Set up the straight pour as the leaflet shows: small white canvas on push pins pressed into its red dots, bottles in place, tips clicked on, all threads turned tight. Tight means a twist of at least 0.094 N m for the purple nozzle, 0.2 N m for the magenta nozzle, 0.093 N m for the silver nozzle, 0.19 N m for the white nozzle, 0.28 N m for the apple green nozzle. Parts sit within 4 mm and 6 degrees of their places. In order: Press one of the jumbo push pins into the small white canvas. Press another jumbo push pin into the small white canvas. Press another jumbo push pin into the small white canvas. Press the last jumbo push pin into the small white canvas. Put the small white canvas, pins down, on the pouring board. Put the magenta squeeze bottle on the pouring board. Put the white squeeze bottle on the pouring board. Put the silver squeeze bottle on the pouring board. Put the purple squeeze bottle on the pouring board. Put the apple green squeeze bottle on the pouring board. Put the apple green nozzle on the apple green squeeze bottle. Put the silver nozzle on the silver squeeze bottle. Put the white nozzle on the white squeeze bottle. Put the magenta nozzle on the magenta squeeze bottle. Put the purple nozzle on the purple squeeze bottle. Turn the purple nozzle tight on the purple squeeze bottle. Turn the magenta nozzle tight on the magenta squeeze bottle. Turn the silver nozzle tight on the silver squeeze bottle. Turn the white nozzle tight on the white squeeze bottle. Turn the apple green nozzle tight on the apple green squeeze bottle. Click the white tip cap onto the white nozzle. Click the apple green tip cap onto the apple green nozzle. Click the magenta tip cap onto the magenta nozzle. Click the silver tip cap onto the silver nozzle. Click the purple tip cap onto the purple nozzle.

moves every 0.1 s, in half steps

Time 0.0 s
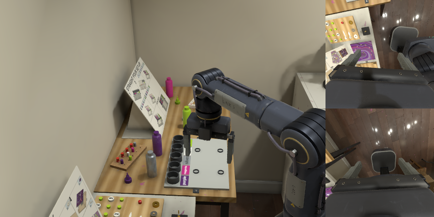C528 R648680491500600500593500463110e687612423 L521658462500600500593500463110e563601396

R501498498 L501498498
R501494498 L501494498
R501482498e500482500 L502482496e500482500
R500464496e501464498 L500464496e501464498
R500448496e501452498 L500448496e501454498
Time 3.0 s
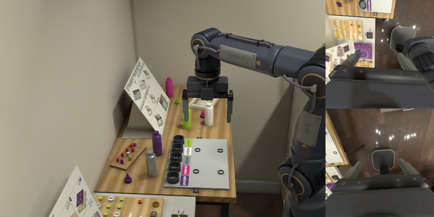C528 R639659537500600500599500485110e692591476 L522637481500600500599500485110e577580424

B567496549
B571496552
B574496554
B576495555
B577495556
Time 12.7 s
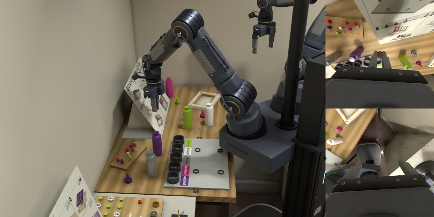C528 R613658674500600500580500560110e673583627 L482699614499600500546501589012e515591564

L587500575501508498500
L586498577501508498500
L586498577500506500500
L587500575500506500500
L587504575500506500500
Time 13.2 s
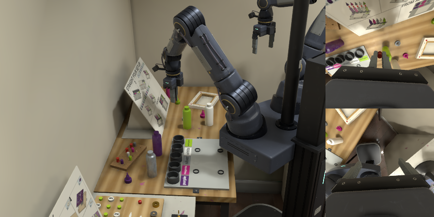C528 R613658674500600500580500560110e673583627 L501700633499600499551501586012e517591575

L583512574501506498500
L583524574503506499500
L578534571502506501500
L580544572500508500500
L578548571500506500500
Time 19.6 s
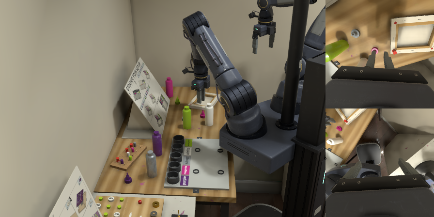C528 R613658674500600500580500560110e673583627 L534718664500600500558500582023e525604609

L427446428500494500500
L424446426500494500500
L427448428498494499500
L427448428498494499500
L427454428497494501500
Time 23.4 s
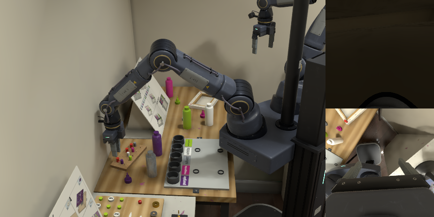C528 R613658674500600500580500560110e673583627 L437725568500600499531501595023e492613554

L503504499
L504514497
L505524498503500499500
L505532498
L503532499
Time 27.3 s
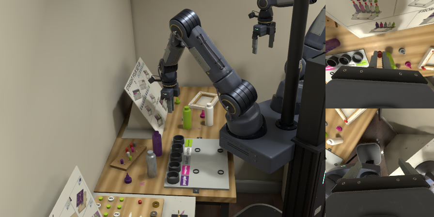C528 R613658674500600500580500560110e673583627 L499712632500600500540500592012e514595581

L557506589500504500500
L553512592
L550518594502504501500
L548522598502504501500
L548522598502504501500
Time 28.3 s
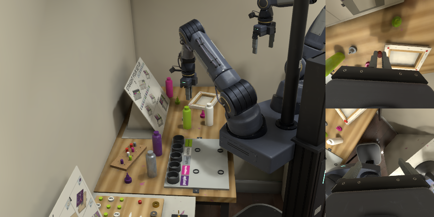C528 R613658674500600500580500560110e673583627 L523722682500600499546501589012e523615618

L524528553
L514524530503502499500
L507518513
hold
hold
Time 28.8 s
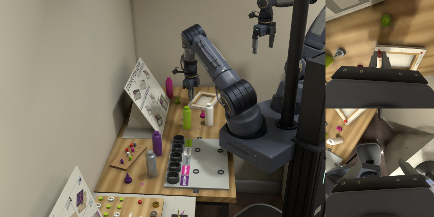C528 R613658674500600500580500560110e673583627 L525727688500600500547499588012e526621625

L499498497
hold
hold
hold
L499500497
L497500496
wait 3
L502504496
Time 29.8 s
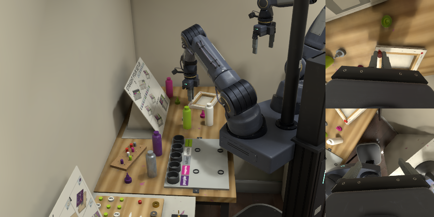C528 R613658674500600500580500560110e673583627 L525727687500600500547499588012e525621625

L500512496
L500520496
L500524496
L502524496
L502524496
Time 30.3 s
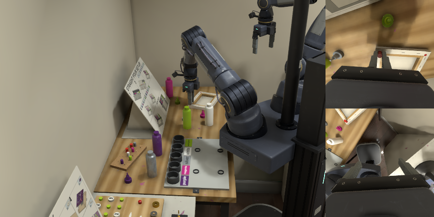C528 R613658674500600500580500560110e673583627 L525731687500600501547499588012e525623626

L502526496
L502524496
L502516496
L502510496
L500500496
L500490496
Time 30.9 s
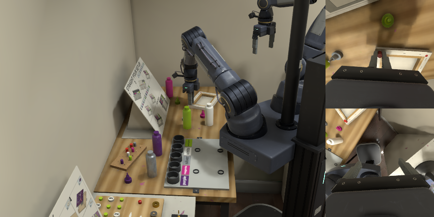C528 R613658674500600500580500560110e673583627 L525732687500600501547499588012e525624626

L500484496
L501482498
L501488498
hold
hold
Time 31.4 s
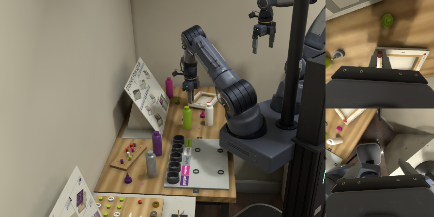C528 R613658674500600500580500560110e673583627 L525730687500600500547500588012e526623625

L501498498
hold
L501502498
L501508498
L499510497
L499508497500500500511
L499504497
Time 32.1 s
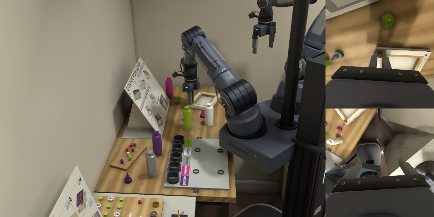C528 R613658674500600500580500560110e673583627 L525732687500600500547500588012e525624626

L501502498
hold
hold
hold
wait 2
L499490497
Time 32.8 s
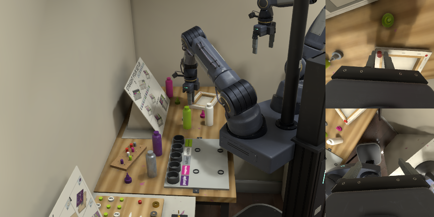C528 R613658674500600500580500560110e673583627 L525732687500600500547500588023e526624626

L498480492
L491464479500496500500
L480454460500490500500
L467448437500484500500
L457446418500482500500
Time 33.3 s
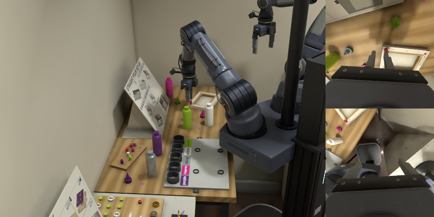C528 R613658674500600500580500560110e673583627 L521723680500600500541500591023e524615619

L452444407500480500500
L451446404500478500500e478440418
L451444404498478499500e481444415
L450444403497478501500e487448414
L452446407497478501500
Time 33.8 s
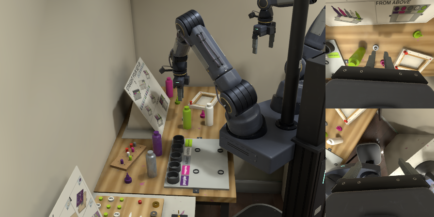C528 R613658674500600500580500560110e673583627 L509709656500600501524499597023e519599598

L451448404500478500500
L453450405500478500500
L452456402498478499500
L453470400498478499500
L451484400500478500500
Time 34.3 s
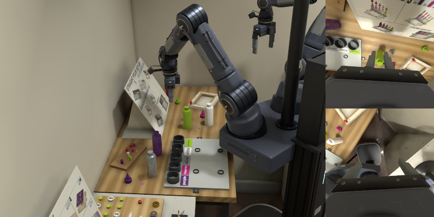C528 R613658674500600500580500560110e673583627 L498699634500600500506500600023e520589576

L445498398499476502500
L440508405497476501500
L428514410498476499500
L422514416500476500500
L418516420499478502500
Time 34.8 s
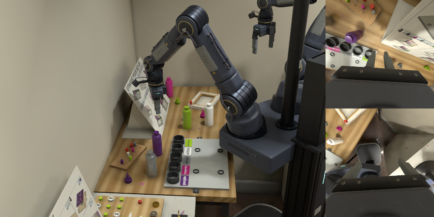C528 R613658674500600500580500560110e673583627 L482700609500600500485500599023e519588565

L417518426499478502500
L417530435500478500500
L420542451500478500500
L426560472499480502500
L431574489499482502500
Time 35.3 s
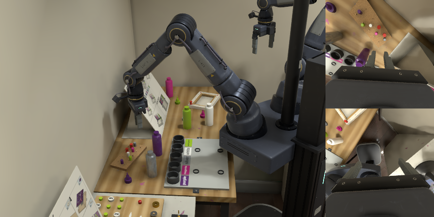C528 R613658674500600500580500560110e673583627 L461708593500600500466500594023e508596566

L444576500500486500500
L458566503500490500500
L478546502
L490528502501498503500
L499510502
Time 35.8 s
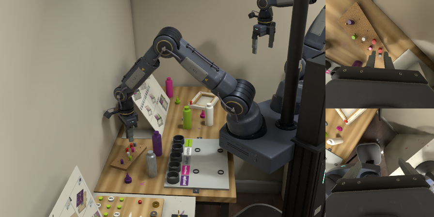C528 R613658674500600500580500560110e673583627 L449724593501600499457501590023e497608572

hold
L503498499
hold
hold
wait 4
L504508502
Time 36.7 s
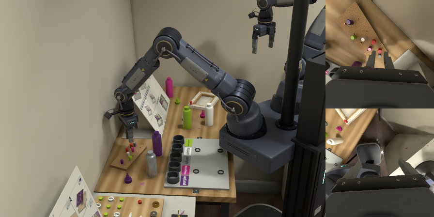C528 R613658674500600500580500560110e673583627 L449725593500600500457500590023e497608572

L504520502
L504532500
L503536499502500501500
L501530498
L501518498
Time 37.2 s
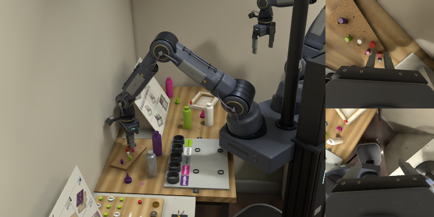C528 R613658674500600500580500560110e673583627 L450732593500600500457500590023e494612574

L502506501500500500500
hold
hold
L501498498500500500477
L501500498
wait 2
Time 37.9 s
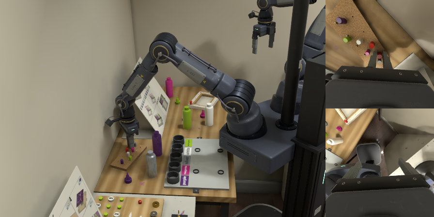C528 R613658674500600500580500560110e673583627 L449734593500600500457500590013e494613574

hold
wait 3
L503490499
L504480500
L513464498
L525450495500502500500e527462478
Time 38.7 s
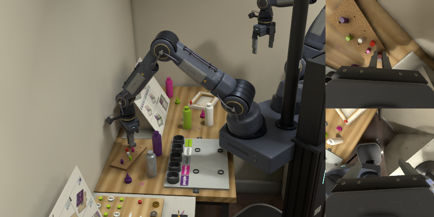C528 R613658674500600500580500560110e673583627 L450730593500600500457500590012e496610573

L545436492500506500500
L562430490500508500500
L575430499500508500500
L577438513500508500500
L577446539498510499500
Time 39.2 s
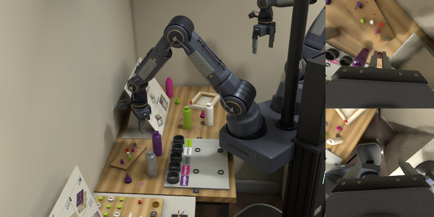C528 R613658674500600500580500560110e673583627 L464715593499600500462499592012e509595566

L574458557499512497500
L573464572501512498500
L572466577500512500500
L571468579500512500500
L575470581500512500500
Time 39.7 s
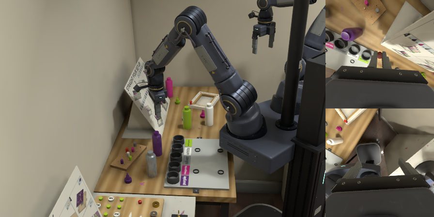C528 R613658674500600500580500560110e673583627 L484704612500600500473500596012e519589570

L576476579501510498500
L578486575501512498500
L580498572500512500500
L584504572500512500500
L585508570500512500500
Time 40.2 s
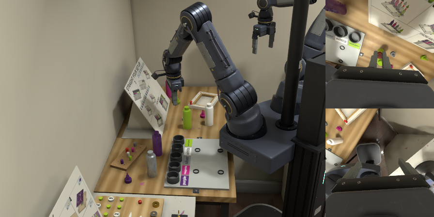C528 R613658674500600500580500560110e673583627 L502701630500600499482500598012e524588579

L587508571503512499500
L584510572502512501500
L580512572500512500500e517516561
L574518578500512500500
L570522582501510498500
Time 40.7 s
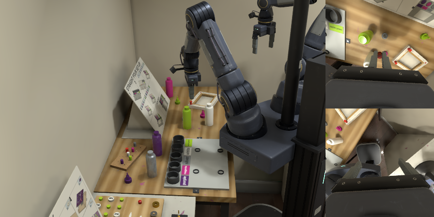C528 R613658674500600500580500560110e673583627 L525705651499600500494500600012e529592595

L565526587501510498500
L561526586503512499500
L560528591502512501500
L560528591502512501500
L560528588502512501500
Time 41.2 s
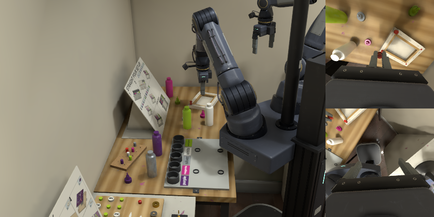C528 R613658674500600500580500560110e673583627 L541712675500600499504501600012e537603615

L558526587503512499500
L560528591501512498500
L560528588500512500500
L558528587502512501500
L555528584503510499500
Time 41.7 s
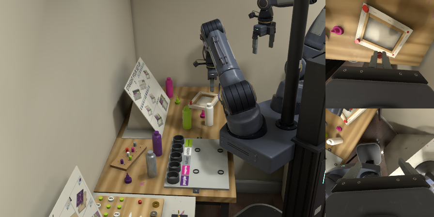C528 R613658674500600500580500560110e673583627 L556720698500600499514501599012e547620632

L547530570503508499500
L533530549502508501500
L517524527
L508518511
hold
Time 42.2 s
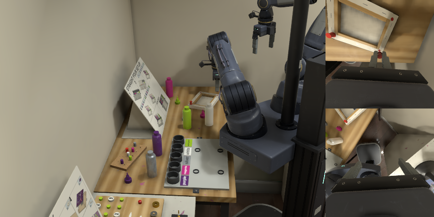C528 R613658674500600500580500560110e673583627 L563727710500600500519500598012e554635639

hold
hold
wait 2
L497498496
L496498495
hold
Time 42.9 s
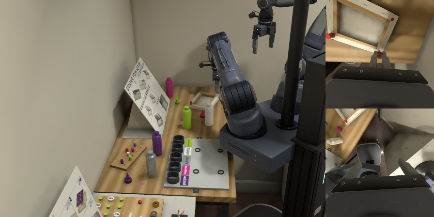C528 R613658674500600500580500560110e673583627 L563727710500600500519500598012e554635639

hold
hold
L502506496
L502514496
L500522496
L499524497
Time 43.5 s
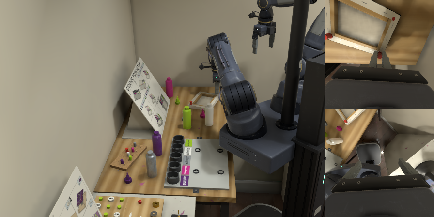C528 R613658674500600500580500560110e673583627 L563730710500600500519500598012e554636640

L499526497
L499526497
L500528496
L500526496
L498520495
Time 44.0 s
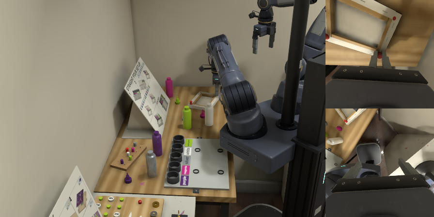C528 R613658674500600500580500560110e673583627 L563732710500600501519499598012e554638640

L498514495
L498504495
L498494495e492498498
L500488496
L499482497
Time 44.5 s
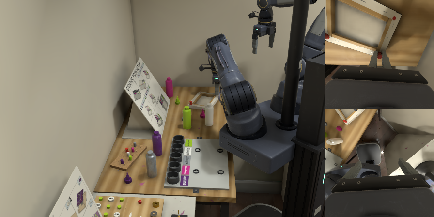C528 R613658675500600500580500560110e673583627 L563732710500600500519500598012e553638640

hold
hold
hold
L499502497
L499508497
L499510497
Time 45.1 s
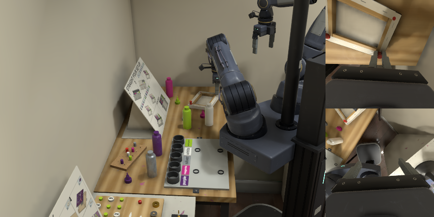C528 R613658674500600500580500560110e673583627 L563731710500600500519500598012e553638640

L499508497500500500511
L499504497
hold
hold
hold
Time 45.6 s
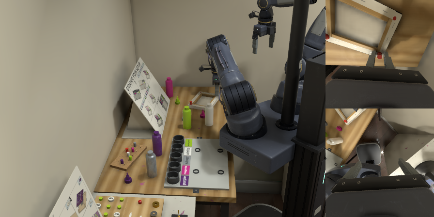C528 R613658674500600500580500560110e673583627 L563733710500600500519500598023e553639640

hold
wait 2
L500490496
L499480493
L495462484500498500500
L490444472
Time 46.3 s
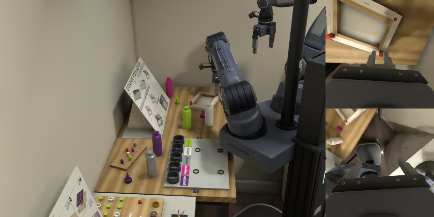C528 R613658674500600500580500560110e673583627 L563729708500600500519500598023e553635639

L485428456502496501500
L482422441501494503500
L477422429501492503500
L473430422499492502500
L464446413498490504500
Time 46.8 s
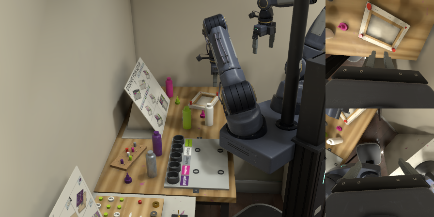C528 R613658674500600500580500560110e673583627 L557709692498600501513499599023e548612626

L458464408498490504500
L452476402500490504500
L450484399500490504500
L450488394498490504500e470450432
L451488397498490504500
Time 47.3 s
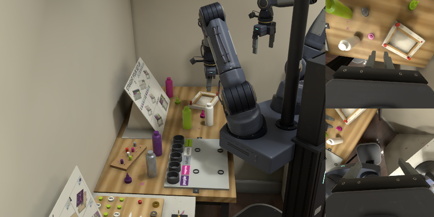C528 R613658674500600500580500560110e673583627 L546705669495600501505500600023e542596609

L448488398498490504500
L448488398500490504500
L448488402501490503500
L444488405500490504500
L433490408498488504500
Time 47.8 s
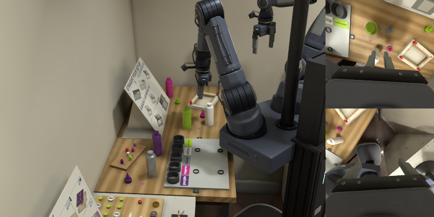C528 R613658674500600500580500560110e673583627 L531702641491600500495499600023e537586590

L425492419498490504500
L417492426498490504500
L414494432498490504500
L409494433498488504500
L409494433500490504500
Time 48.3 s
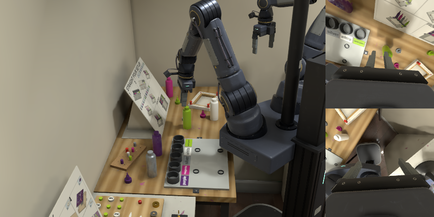C528 R613658674500600500580500560110e673583627 L511700625489599498486500599023e532584575

L410492434500490504500
L411494433499490506500
L407494432497490505500
L409494433498490504500
L408502435500488504500
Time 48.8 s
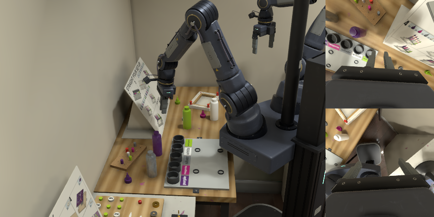C528 R613658674500600500580500560110e673583627 L485699606486599496477500597023e528584566

L412512440500490504500
L413528447500490504500
L413542451498490504500
L412554456498490504500
L415556459500492504500
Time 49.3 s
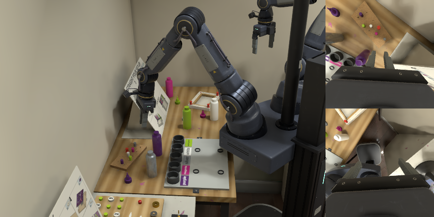C528 R613658674500600500580500560110e673583627 L463709593483598494468500595023e517590570

L418560459500492504500
L423558461500492504500
L437554469498494504500e445550509
L453546477498496504500
L475534487501496503500
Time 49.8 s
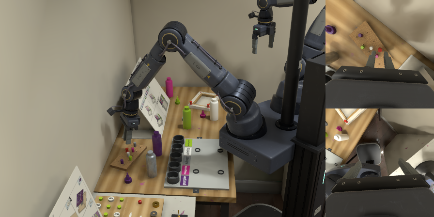C528 R613658674500600500580500560110e673583627 L446723585482598492463501593023e502603573

L491520495
L498508499
hold
hold
L503498499
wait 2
L504498500
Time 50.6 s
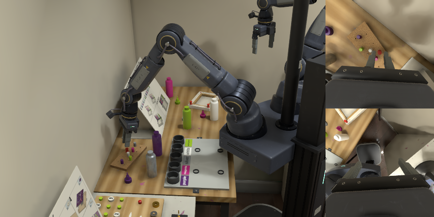C528 R613658674500600500580500560110e673583627 L445725585481598493462500593023e501605574

hold
L504498500
hold
hold
hold
L500510500
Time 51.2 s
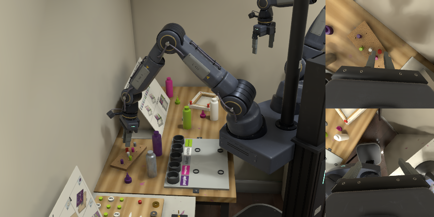C528 R613658674500600500580500560110e673583627 L446725585481598493462500593023e501604574

L500522500
L500532500497500501500
L501534498
L503528499
L501518498
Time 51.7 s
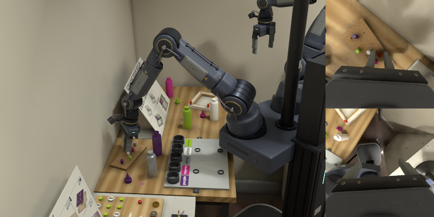C528 R613658674500600500580500560110e673583627 L446733585481598491462501593023e497609577

hold
L503502499
hold
L503500499500500500477
hold
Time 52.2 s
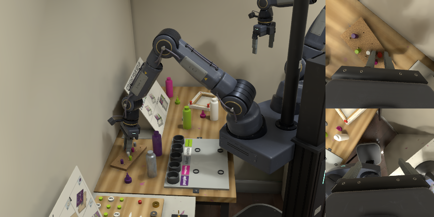C528 R613658674500600500580500560110e673583627 L446734585481598491462501593023e497610578

hold
hold
hold
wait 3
L500490500
L504480500502502501500
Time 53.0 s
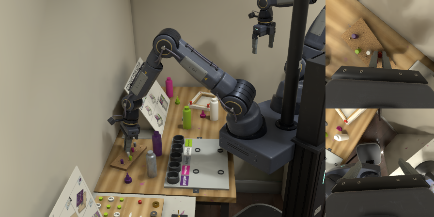C528 R613658674500600500580500560110e673583627 L445733585481598492462501593012e497610578

L515464506502506501500
L532452512500510500500
L554444522498516499500
L574440530498522499500
L589438538500528500500
